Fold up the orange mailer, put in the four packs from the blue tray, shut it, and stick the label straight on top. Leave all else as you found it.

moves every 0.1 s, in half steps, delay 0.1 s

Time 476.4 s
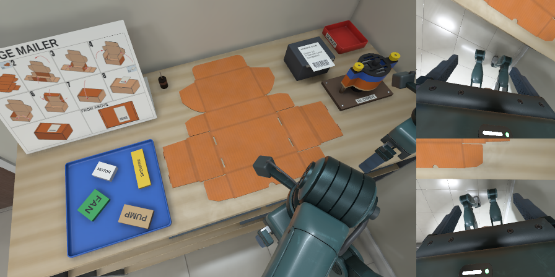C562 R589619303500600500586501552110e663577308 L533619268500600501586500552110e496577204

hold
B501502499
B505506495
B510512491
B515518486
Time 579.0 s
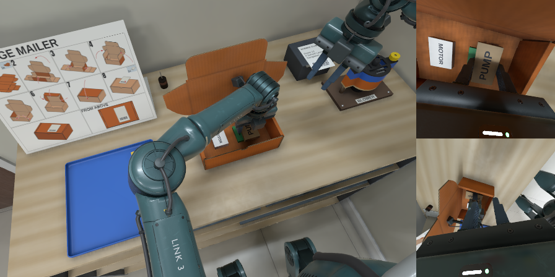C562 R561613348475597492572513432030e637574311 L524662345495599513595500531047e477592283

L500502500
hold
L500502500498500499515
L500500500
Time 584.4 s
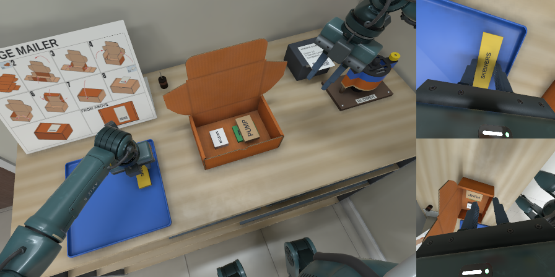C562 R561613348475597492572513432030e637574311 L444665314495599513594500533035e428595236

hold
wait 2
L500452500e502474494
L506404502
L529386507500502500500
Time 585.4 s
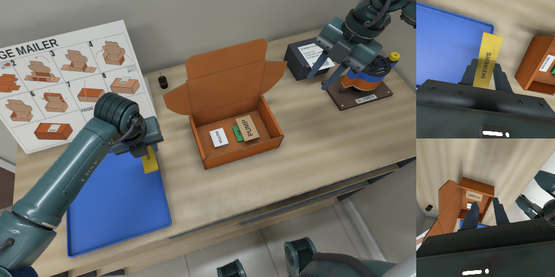C562 R561613348475597492572513432030e637574311 L460639319496599514595500531035e433584243

L608494547e549476576
L605500550
L607502551
L607504551500502500500
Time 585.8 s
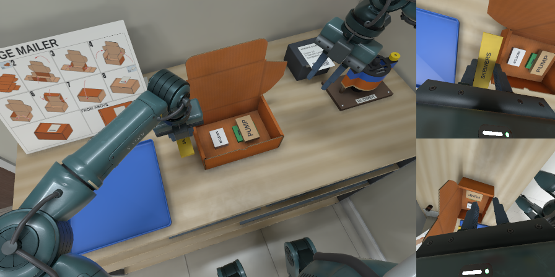C562 R561613348475597492573513432030e637574311 L480638328495599513595500531035e441581255

L603510550
L580532538
L551560523e535522536
L522578511e515530521
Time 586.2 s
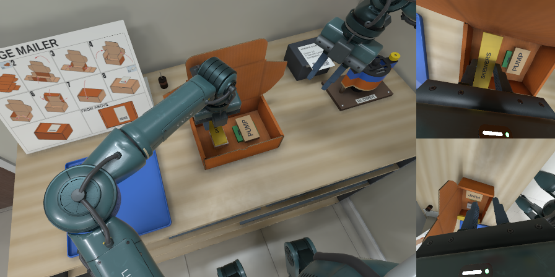C562 R562613348475597492572513432030e637574311 L500643337495599513595501530035e456582270

L507580503e502534512
L501568498e496530505
L499550497
L500526500
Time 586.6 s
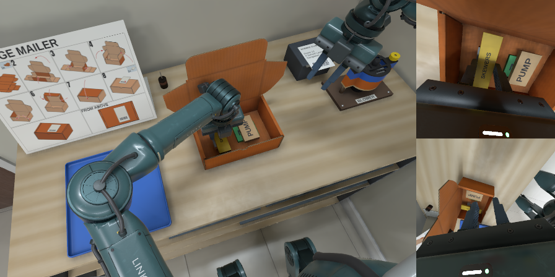C562 R561613348475597492572513432030e637574311 L502658338495599513595500530035e458588274

hold
hold
hold
R500500500500500500526 L497498501500500500521
hold
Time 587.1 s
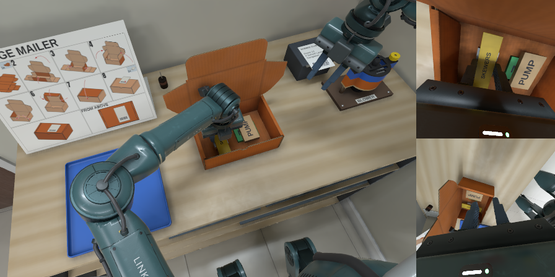C562 R561613348475597492572513432031e637574311 L502660338495599513595500530036e458590274

L500496500
L501490498
L501460496
L502428494
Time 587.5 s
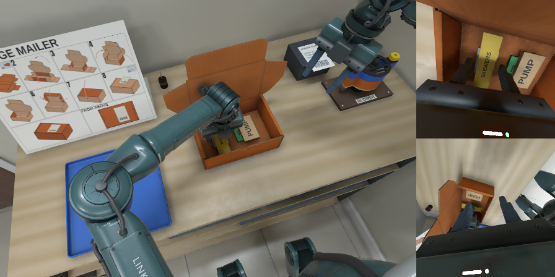C562 R561613348475597492572513432056e637574311 L502657337495599513595500530056e458588273

L503412493
L499414491499494497500
L482428486495466491500
R497500503500502500500 L462444483493434486500e482472476
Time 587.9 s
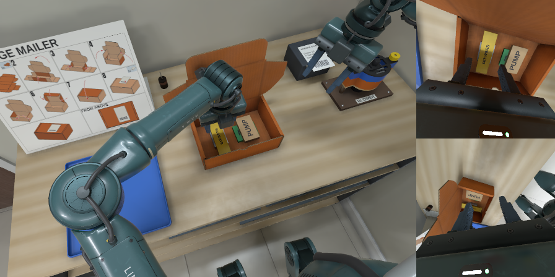C562 R562613348475597492572513432056e637574311 L502641336497599513594499535056e457582271

R486500518497512497500 L454450481491420484500e477476471
R474498533495522496500 L453450483490416483500e476480469
R469498539495526496500 L455452484490418481500e476484469
R468498541495528496500 L455450484490416481500e475484466
